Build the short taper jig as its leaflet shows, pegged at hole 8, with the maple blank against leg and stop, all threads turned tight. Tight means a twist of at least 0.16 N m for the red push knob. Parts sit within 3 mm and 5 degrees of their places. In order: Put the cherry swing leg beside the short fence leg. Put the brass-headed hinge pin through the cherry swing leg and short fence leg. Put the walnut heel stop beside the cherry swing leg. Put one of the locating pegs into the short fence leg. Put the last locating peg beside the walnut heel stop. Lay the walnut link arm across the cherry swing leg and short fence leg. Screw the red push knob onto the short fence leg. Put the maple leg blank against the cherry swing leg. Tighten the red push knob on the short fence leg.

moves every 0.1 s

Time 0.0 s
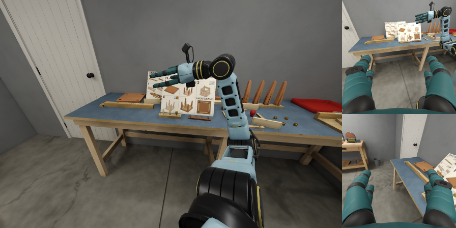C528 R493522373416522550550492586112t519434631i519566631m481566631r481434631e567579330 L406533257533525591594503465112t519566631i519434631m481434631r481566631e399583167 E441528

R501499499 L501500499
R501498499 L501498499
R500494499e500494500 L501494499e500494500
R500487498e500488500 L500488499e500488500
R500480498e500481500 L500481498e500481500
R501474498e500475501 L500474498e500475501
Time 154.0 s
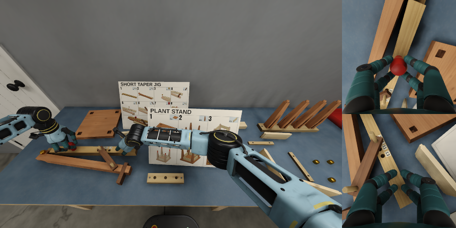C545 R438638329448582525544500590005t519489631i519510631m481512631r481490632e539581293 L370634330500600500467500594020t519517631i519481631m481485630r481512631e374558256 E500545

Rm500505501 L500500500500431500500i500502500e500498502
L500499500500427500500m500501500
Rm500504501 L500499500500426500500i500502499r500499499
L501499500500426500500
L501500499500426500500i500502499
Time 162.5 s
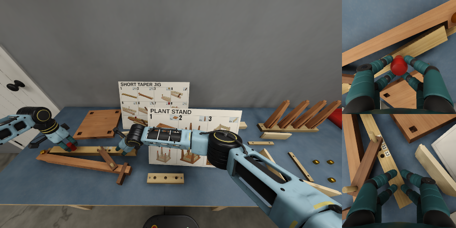C545 R438638329448582525544500590005t519489631i519510631m481511631r481489631e539581293 L370634330500600500411500546021t519517630i519480631m481486630r481511631e374558256 E500545

L501499499500426500500t500498499e500499502
Rr500500501 L501499499500426500500
Rr500499501 L501499499500426500500
Rm500499500 L502499499500425500500
L502499499500425500500t500497499
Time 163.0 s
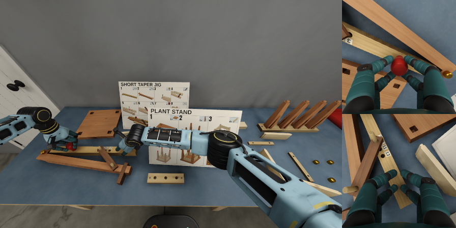C545 R439639329448582525544501590005t519489631i519510631m481510630r481490631e539581293 L370634330499600500414500450020t519517630i519481631m481487630r481512631e374558256 E500545

L502499499500425500500r500498500
L502499500500426500500e500498502
Rm500500501r500498501 L503499500500426500500
L503499500500426500500
L503499500501426500500t499498500r500497500
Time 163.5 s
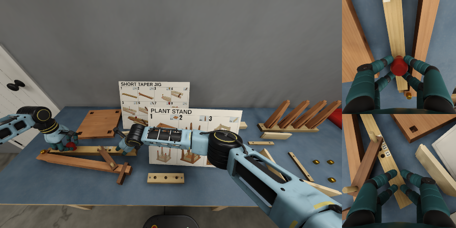C545 R439638329448582525544500590005t519489631i519510631m481510631r481489631e540581293 L370634330499600499496499400019t519516630i519481631m481486630r481512631e374558257 E500545

L503499501501426500500m500501499r500497499
Rm500501501 L503500501501426500500
Rr500498502 L503500501501426500500m500502499
Rm500502501 L502500501501426500500
L502499501501426500500t500499499m500503499e500499502
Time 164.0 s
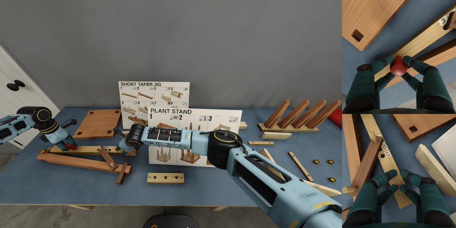C545 R439638329448582525544500590005t519489631i519510631m481510631r481490631e539581294 L370634330499600500582500442018t519516630i519481631m481486630r481510631e374558257 E500545

Rm500502501 L502499502501425500500
Rm500502501 L501499501501425500500
Rr500497501 L501499501501425500500i500501500
Rm500503501 L501500501500426500500
L500500501500426500500t500499500m500503500r500499500
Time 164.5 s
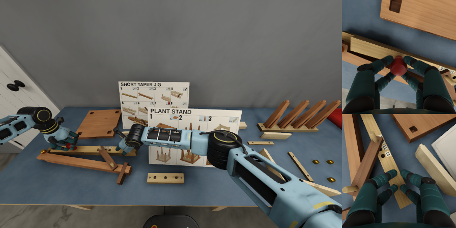C545 R438639329448582525544500590005t519489631i519510631m481510631r481490631e539581293 L370634330500600500592500538019t519516630i519481631m481487630r481510631e374558256 E500545

Rr500497502 L500500501500428500500
L500499501500446500500i500501499
Rm500504502r500496502 L500500501500467500500
Lr500499499
L500500500t500502501m500504501r500495500
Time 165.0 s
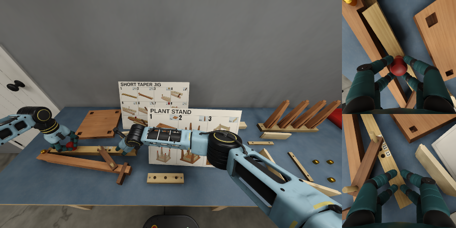C545 R438638329448582525544500590005t519489631i519510631m481510631r481490631e539581293 L370634330500600500549500587019t519516630i519481631m481487630r481510631e374559257 E500545

Rm500505502 Li500499500
hold
L499500500m500506499r500495499
Lm500507499r500495499
Rm500506502 Lt500498500i500502500m500504498r500495498
Rr500495502 Lt500494498i500508498m500510495r500489495
Lt500491497i500513496m500515493r500484492
L499500500500503501500t500491496i500514495m500516492r500483491
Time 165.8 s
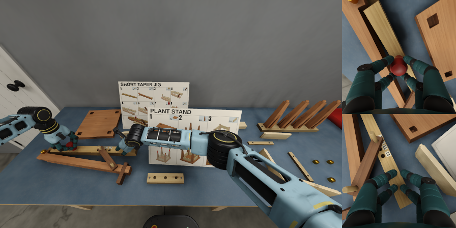C545 R438638329448582525544500590005t519489631i519510631m481510631r481490631e539581293 L370634330500600499547500588017t519516630i519483630m481492631r481507631e374559257 E500545

Rm500507502 L499500500500521501500t499492497r500484492e500497501
L499499500500542501500r500485493
L499499500500560500500
Rm500507502 L499499501500570500500m500514494
Rr500494502 L499499501500574500500
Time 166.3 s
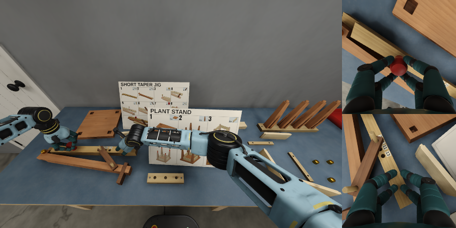C545 R438639329448582525544500590005t519489631i519510631m481510631r481490631e539581293 L370634330500600499589501545016t519516630i519483630m481492631r481506631e374558257 E500545

Rm500507502 L500499501500575500500
L500499501500576500500
Rm500507503 L500499501500576499500
Rr500493503 L501499501500576499500e500498501
Rm500508503 L502499501500576499500
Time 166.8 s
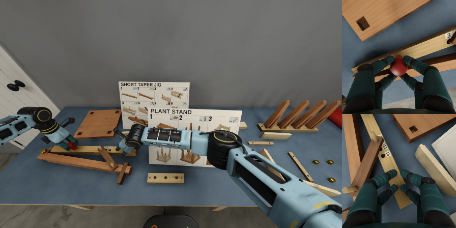C545 R439639329449582525544500590005t519489631i519510631m481510631r481490631e539581293 L370635330500600499586500449016t519516630i519483630m481492631r481506631e374559256 E500545

L502499501500576500500
L502499501500576500500
L503499501500576500500
Rr500492503 L503499500500576499500
L504499500500576499500
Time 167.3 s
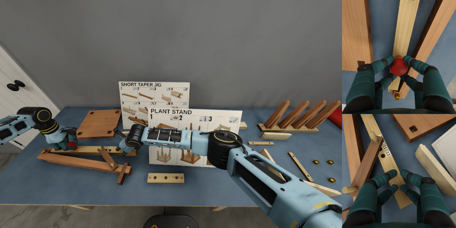C545 R439639329449582525544500590005t519489631i519510631m481510631r481490631e540581293 L370635330499600500503500400016t519515630i519483630m481492631r481506631e375558256 E500545

L504499500500576499500
Rm500509503 L504499500499576500500e500498502
L504499499499576500500e500496502
L504499499499576500500
Rm500509504r500491504 L503499499499576500500
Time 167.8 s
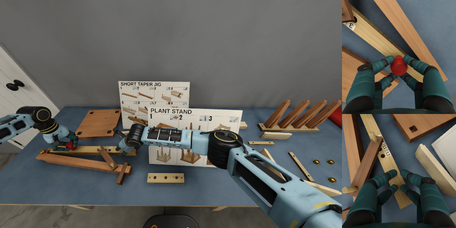C545 R439638329449582525544500590005t519489631i519510631m481511631r481490631e540581293 L370634330500600500418500443016t519516630i519483630m481493631r481506631e374557256 E500545

L503499499499576500500
L503499499500576500500
Rr500491503 L502499499500576500500
Rm500510503 L501499499500576500500
L501498499499576500500
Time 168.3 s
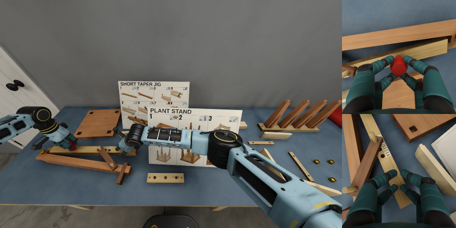C545 R438638329449582525544500590005t519489631i519510631m481510631r481490631e539581293 L370634330500600500408500539016t519516630i519483630m481493631r481506631e374557256 E500545

L501498499499575500500
L500498499499575500500
Rr500490503 L500498499500573500500i500514495
Rm500511503 L499499499500556500500
hold
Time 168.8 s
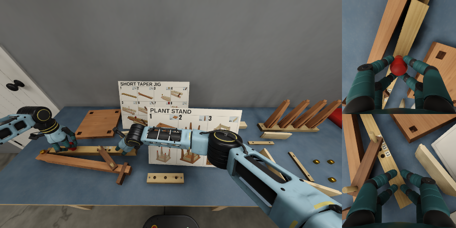C545 R438638329448582525544500590005t519489631i519510631m481510631r481490631e539581293 L370634330500600500474500597016t519516630i519483630m481493631r481506631e374558256 E500545

hold
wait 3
Rr500490502 Lt500494498i500511496m500511495r500489495
Lt500498499i500504498m500504498r500496498
Lt500501500i500499500m500499500r500501500
Rm500511503 Lt500503500i500497500m500497500r500503500
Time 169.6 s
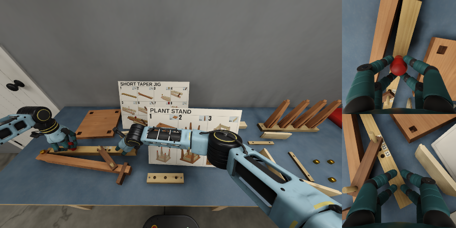C545 R438638329448582525544500590005t519489631i519510631m481510631r481488631e539581293 L370634330500600500482500598018t519516630i519481630m481491631r481507631e374558256 E500545

Rm500512503 Lt500504500i500497500m500497500r500504500
Lm500497500
Lt499500500
Rr500492503 Lt500497500
L499499500500499500500t500497500i500503500r500501500
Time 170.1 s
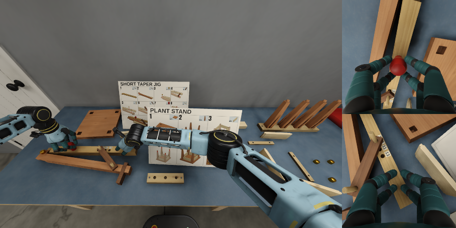C545 R438638329448582525544500590005t519489631i519510631m481511631r481488631e539581293 L370634330500600500482500598023t519518630i519479631m481488631r481511631e374558256 E500545

L499499500500481500500i500504500e500495501
L499499499500459500500m500500499
L499499500500441501500
L500500500500432501500i500502500
L500500500500428501500m500503499r500499499
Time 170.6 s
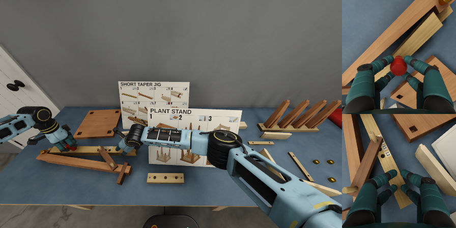C545 R438638329449582525544500590005t519489631i519510631m481511631r481488631e539581293 L370634330500600500429500570019t519517630i519482631m481486631r481512631e374557257 E500545

L500500500500426500500i500502499
Rr500492504 L500500499500426500500m500503499
L500499499500426500500i500502499m500503499
L500499499500426500500t500499500r500499500
L501499499500426500500m500503500r500498500
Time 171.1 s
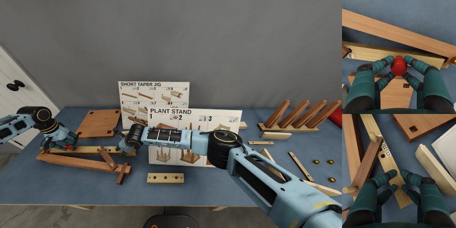C545 R438638329449582525544500590005t519489631i519510631m481513631r481489631e539581293 L370634330500600500402500478018t519517630i519483630m481487631r481512631e374558257 E500545

Rm500509503r500492503 L501499499500425500500
Rm500508503 L501500500500426500500m500503499
L501500499500426500500m500503499r500497499e500498501
L502500500500426500500t500498499m500503499
Rm500507503 L502500500500426500500m500503499r500497499
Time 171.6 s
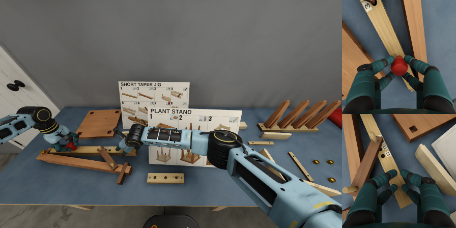C545 R439638329449582525544500590005t519489631i519510631m481513632r481489632e539581293 L370634330500600500466499406018t519517630i519483630m481488631r481512631e374558257 E500545

L502500500501426500500
Rm500506503 L502500500501426500500t499498499i500501500
L502500501501426500500r500496499
Rm500506502 L502500501500425500500
Rm500506502r500493502 L502500501500425500500t500497499
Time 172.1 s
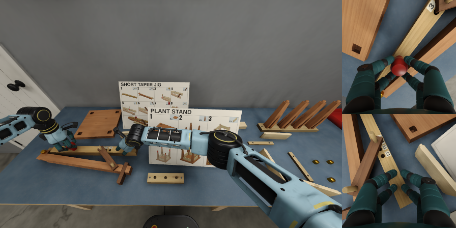C545 R439638330449582526544500590005t519489631i519510631m481512632r481488632e539581294 L370634330500600500561500421018t518517630i519483630m481488631r481511631e374558257 E500545

L502499501500426500500e500498501
Rm500505502 L502499501501426500500
L502499502501426500500
L501500501501426500500
Rm500505501 L501500502501426500500t500498500r500497499
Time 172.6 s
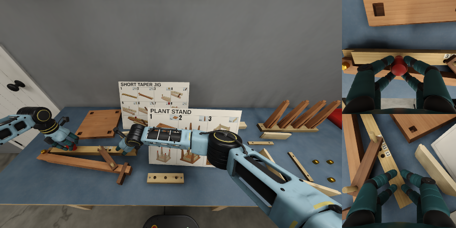C545 R438638330449582526544500590005t519489631i519510631m481512632r481488632e539581294 L370634330500600500600500508018t519517630i519483630m481488631r481510631e374558257 E500545

Rr500494501 L501500501500426500500
Rm500504501 L500500501500426500500r500497498
R501506500 L500500501500428500500
L500500501500445501500e500497502
Rm500504502r500495502
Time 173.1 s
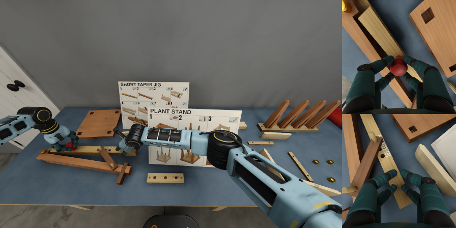C545 R438639330448582525544500590005t519489631i519510631m481512631r481488631e539581293 L370634330500600500555500583017t519516630i519482630m481488631r481510631e374558256 E500545

hold
Rm500503502r500496502 Lt500501501i500499501m500507499r500495500
Lt500502501m500506500r500496501
hold
Lm500507499r500494499
Rr500497502 Lt500497499i500505498m500506497r500494497
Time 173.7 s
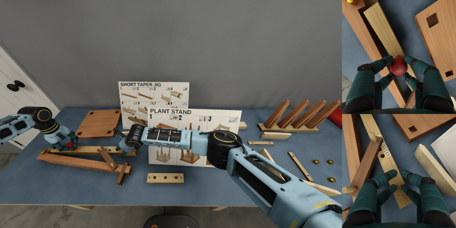C545 R438638330448582526544500590005t519489631i519510631m481512631r481488631e539581293 L370634330500600500549501587021t519518631i519481631m481490632r481509632e374558257 E500545

Lt500493497i500511496m500511494r500489494
Rm500502502 L499500501500503500500t500489496i500516494m500516491r500484491
Rm500502501 L499499501500520500500t500491497i500514495m500515493
Rr500497501 L499499501501542500500m500513494r500486493
Rm500502501 L498499501501560500500
